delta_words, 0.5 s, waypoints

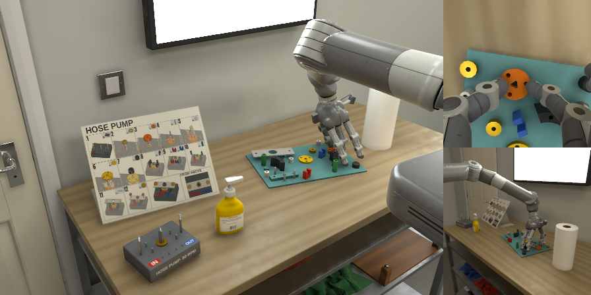R 383 666 1297, 26 96 10, 37 0 -93, 22, tips 0 -24 176, 30 95 176, 0 22 179, -30 96 176. Base. Camera 1535, -1 46 89, 100 1 0

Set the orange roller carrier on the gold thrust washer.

R up 42 near 1 ccw 1 close 15t500516493i500500500m500475489r500499500 B500500500
